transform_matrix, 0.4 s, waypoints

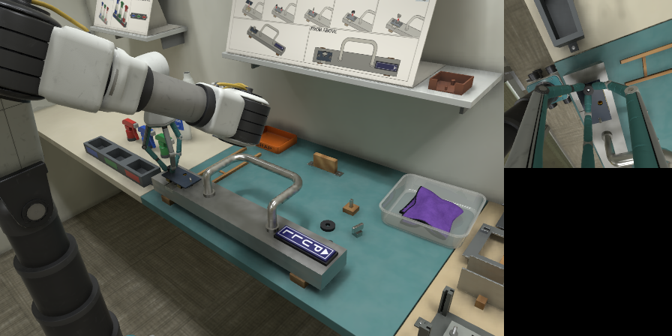R 406 98 91, 0 0 -100, 63 -78 -1, 15, tips 0 -13 198, 13 7 199, -12 7 199. Base. Camera -146 -763 672, 61 59 -52, 66 -75 -8
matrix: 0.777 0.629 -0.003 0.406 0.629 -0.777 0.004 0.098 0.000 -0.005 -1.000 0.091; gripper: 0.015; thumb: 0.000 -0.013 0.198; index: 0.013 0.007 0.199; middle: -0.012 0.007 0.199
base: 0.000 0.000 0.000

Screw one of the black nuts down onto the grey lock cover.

matrix: 0.805 0.593 -0.004 0.407 0.593 -0.805 0.005 0.099 0.000 -0.006 -1.000 0.092; gripper: 0.013; thumb: 0.000 -0.015 0.198; index: 0.014 0.008 0.199; middle: -0.013 0.007 0.199
